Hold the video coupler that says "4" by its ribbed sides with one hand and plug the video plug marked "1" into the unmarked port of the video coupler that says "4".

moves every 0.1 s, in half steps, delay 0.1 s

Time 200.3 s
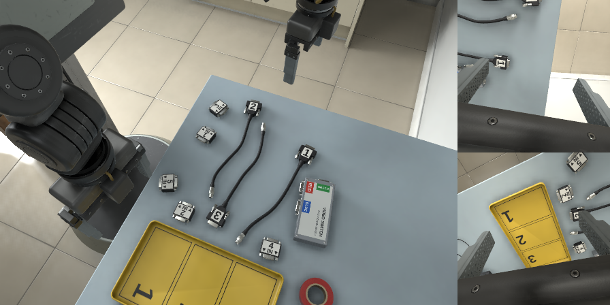C561 R453630300500600500555500584110e413534261 L534633376500600500555500584110e527548434

hold
R507506498501504503500 L499506496502508501500
R520516499504512506490 L500516489503518503488e494490475
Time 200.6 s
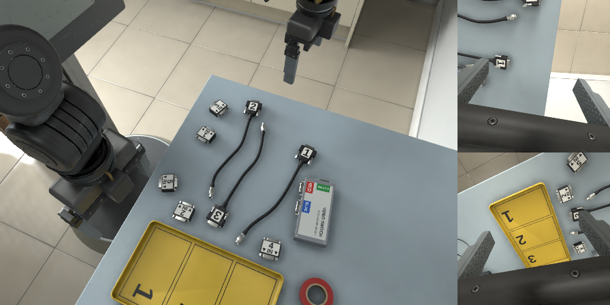C561 R453630300500600500555500584110e413534261 L534633376500600500555500584110e527548434

R540532495510526512500 L502536477507536509500e494496447
R562548493518540519483 L507552464512556513491e493510419
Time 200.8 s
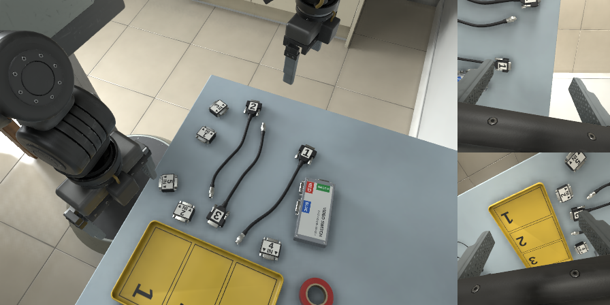C561 R456632300498600502559500581110e414536262 L533635375499600501561500579098e527547432

R580562491525550524500 L510568455516572514500e491528390
R591568490527556525486 L511576451519580511491
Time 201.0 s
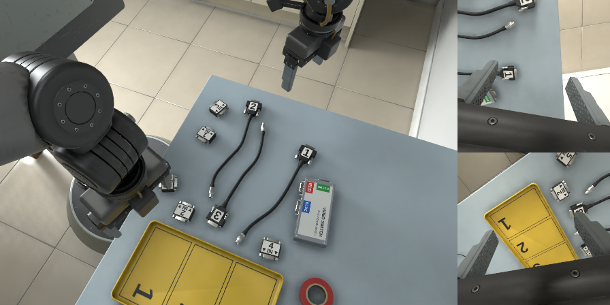C561 R462636300491599509570499571093e419540262 L534640371495600506576500565089e526548425

R596570492530558522500 L512578449520584509500
R596568494532560518492 L510576450523586508491
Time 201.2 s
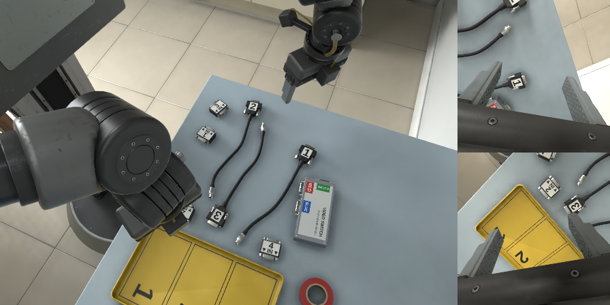C561 R471643299486597521582500557085e425548262 L535648366493599515590500543080e525551413

R598570493535560515500 L511574451524586504500
R602570495536560511493 L514576450523586500491
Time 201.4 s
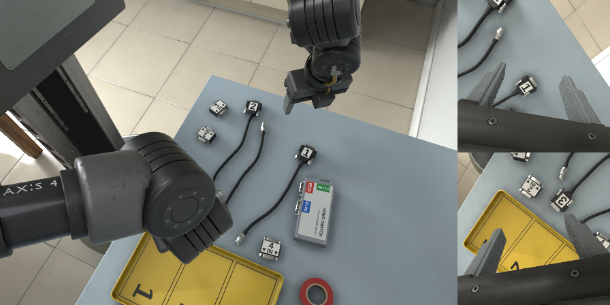C561 R480650298485593534592500540077e430557264 L536655362496597523599500516071e521556400

R603568493538558507500 L518574449523584496500e440574389
R605566493539560504492 L518570451522580493500e442578407
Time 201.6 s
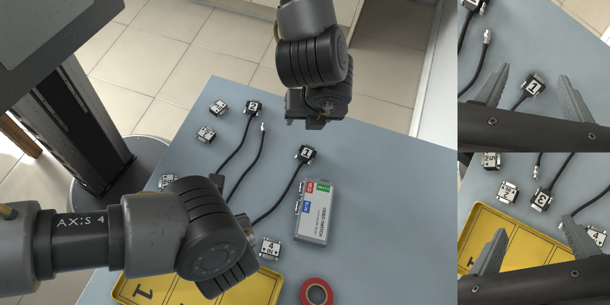C561 R490656297490587548598500521070e435568265 L538662357503595531599500488062e516562387

R606564494538560501500 L514556461517566494500e453568432
R603562493535556498500e523608536 L510540472513548494500e469552457
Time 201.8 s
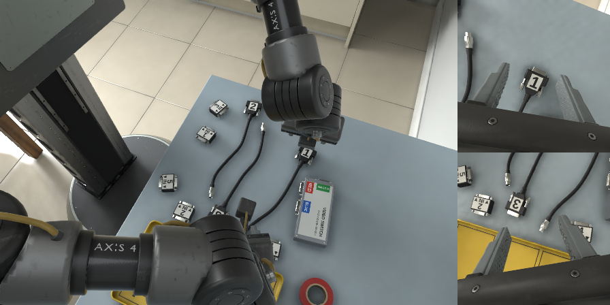C561 R500663297499580560600500502062e439579268 L539669352514593535593500463062e510569378

R586552493529546496500e517592536 L507522486506526496500e485532482
R564538494521536495500e509570529 L504510495503512497500
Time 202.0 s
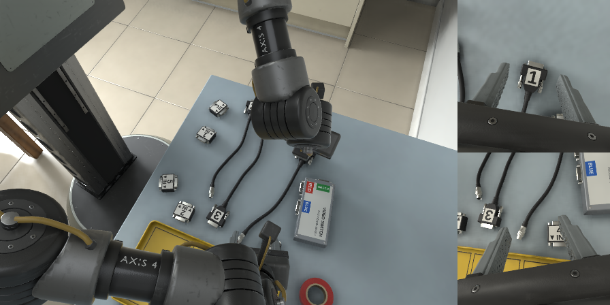C561 R509668296510573568599501484062e442589272 L540672349520591536587501450062e506575373

R539520497513522494500
R520508499506510496497 L498500499
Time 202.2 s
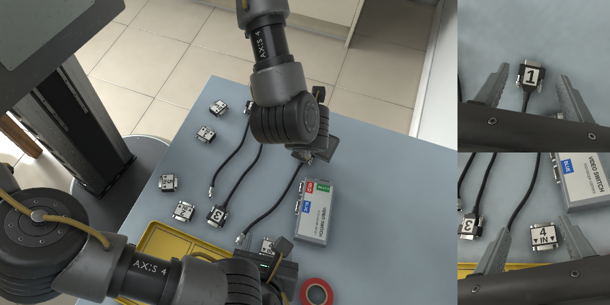C561 R515672295518568571597501474062e443597275 L541673349522591536585500448062e506577372

hold
hold
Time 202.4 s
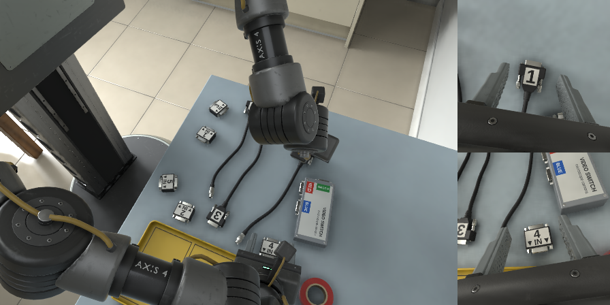C561 R516672295521567571596500472059e443599276 L540673349522590536585500447062e505577372

hold
hold
hold
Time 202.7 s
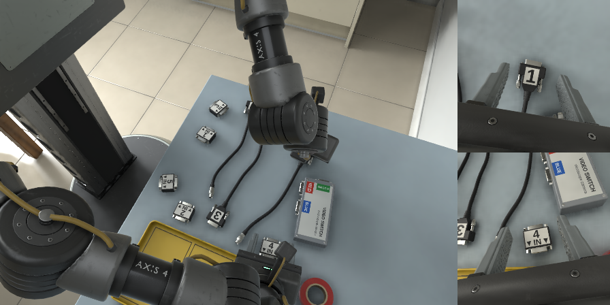C561 R516672295521567571596500472059e443599277 L541673349522590536585500448062e505577372

R498506499 L500506500
R500516500 L499516502
R499528502500502500500 L499528502498498499500
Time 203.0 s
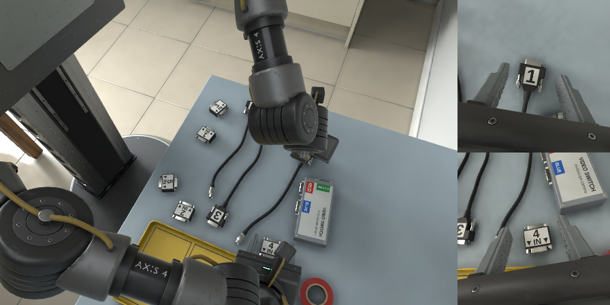C561 R516673295521567571596500472059e443599277 L541674349522590536585500448062e505577372

R499534502 L499534502
R499532502 L501532503e505536504
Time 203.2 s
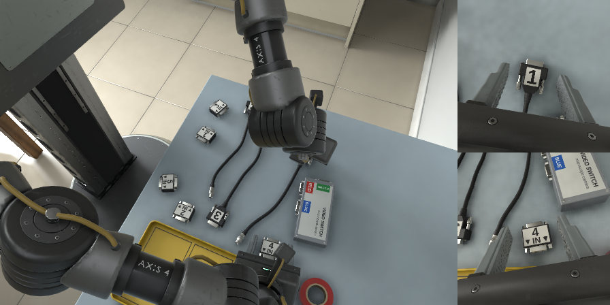C561 R516676295522567571596500471059e444601278 L540677349522591536586500448062e505579372

R499526502 L499524502
R500512500 L499514502
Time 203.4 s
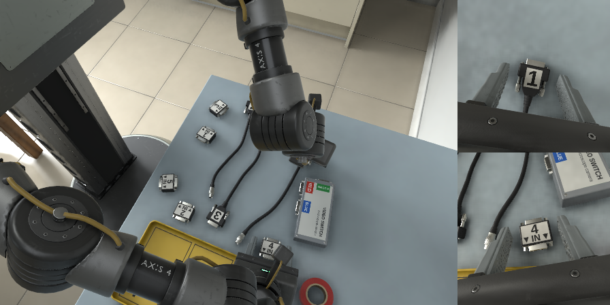C561 R516679295522567571596500471059e444604279 L540680349522591536586500448062e505582372

hold
hold
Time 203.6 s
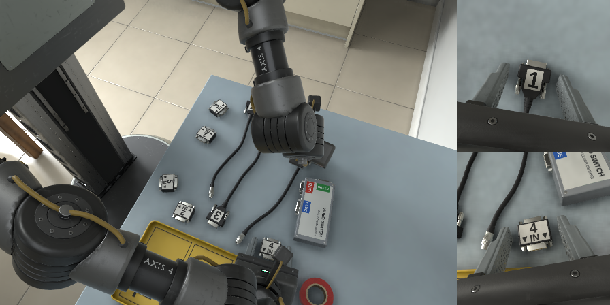C561 R516680295522567571596500471059e444605280 L541681350522591536586500448062e506584372

R500500500500500500465 L500498500500500500462
hold
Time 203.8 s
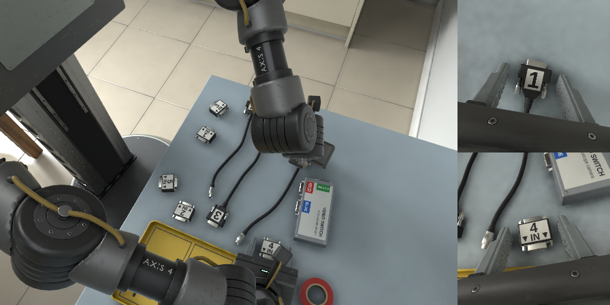C561 R516680295522567571596500471059e444605280 L540681349522591536586500448062e506584372

L500500500
hold
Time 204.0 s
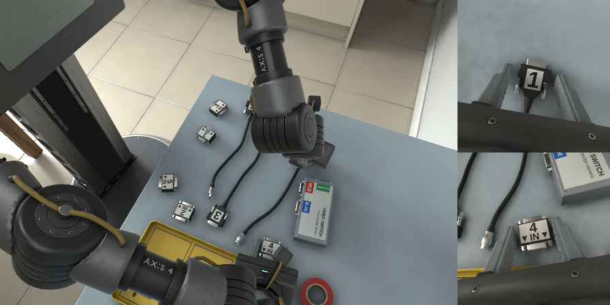C561 R516680295522567571596500471039e444605280 L541681349522591536586500448048e506584372

hold
hold
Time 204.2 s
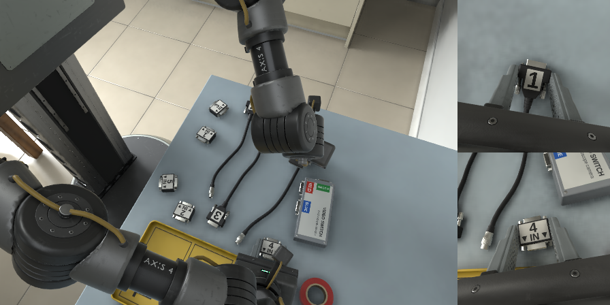C561 R516680295522567571596500471039e444605280 L540681349522591536586500448039e506584372

L500500500
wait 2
R499492502 L500486500495500502500
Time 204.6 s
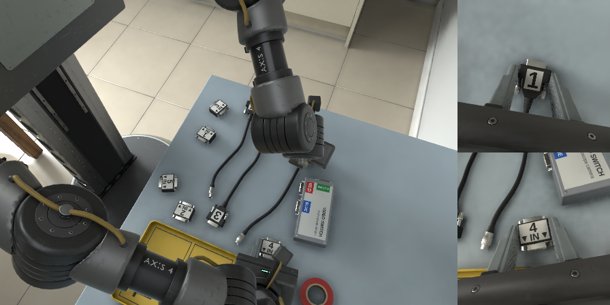C561 R516680295522567571596500471039e444605280 L540681349522591536586500448039e506584372

R499480502 L500470500489500507500
R499464504 L502444501481500512500
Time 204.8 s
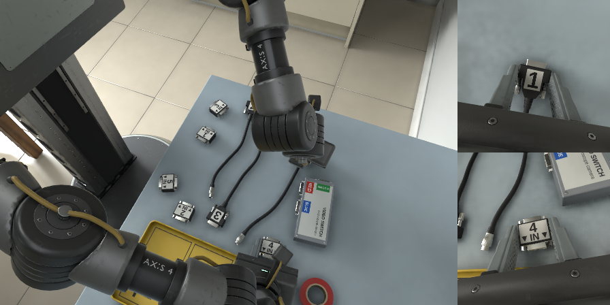C561 R516679295522567571596500471039e444605280 L540679349521592534586499448039e506584373

R499452508500498500500 L499428502475502516500
R498450512 L496422499474510518500
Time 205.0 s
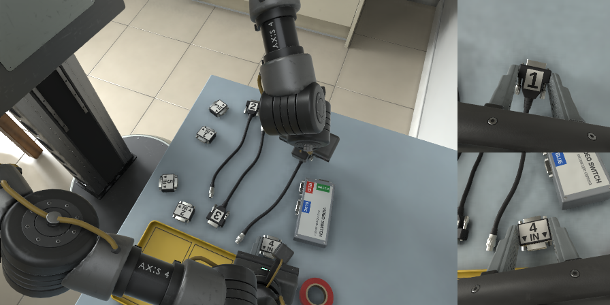C561 R516676295522567571596500471039e443602277 L541674349518594528586500448039e511578377

R498456512 L493430495479522516500
R498472512 L490454488487540512500
